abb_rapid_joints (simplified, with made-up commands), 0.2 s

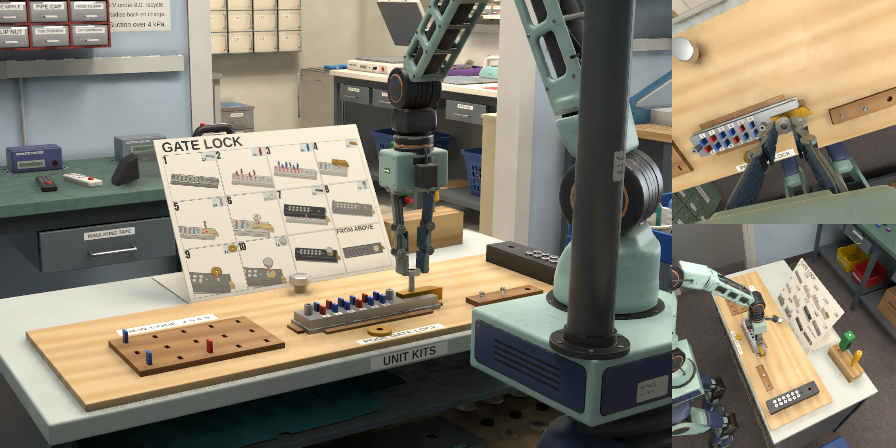R joints -28 17 -26 122 11 44 0, 418 35 973, -1 0 -100, -8 -100 0, 25. Torso joints 375. Base. Camera -841 912 1395, 84 -49 -23, -50 -86 0
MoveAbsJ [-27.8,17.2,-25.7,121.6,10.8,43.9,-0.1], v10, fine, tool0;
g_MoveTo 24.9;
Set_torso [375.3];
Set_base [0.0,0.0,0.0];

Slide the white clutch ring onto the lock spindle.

MoveAbsJ [-27.5,17.9,-25.4,122.0,11.3,42.9,-0.5], v40, fine, tool0;
g_MoveTo 0.4;
Set_base [-0.1,0.2,0.0];
